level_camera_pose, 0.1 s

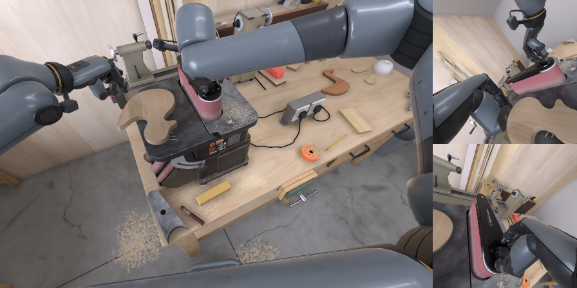R -25 368 488, 0 100 -1, 29 1 96, 36, tips 17 21 123, 26 73 124, 6 76 124, -15 72 121. L -260 348 435, 20 91 37, -43 42 -80, 0, tips 23 -44 81, 24 -48 124, 6 -44 75, -13 -40 67. Base. Head -7 54. Camera 1580, 0 81 58, 100 0 0
R494592372500600499529501596036t500500500i500500500m500500500r500500500 L435587359520591537457542420000t500500500i500500500m500500500r500500500 B500500500 E500500

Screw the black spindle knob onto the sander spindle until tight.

R494592372499600499483501598036m500498500 Li500501499 E501500
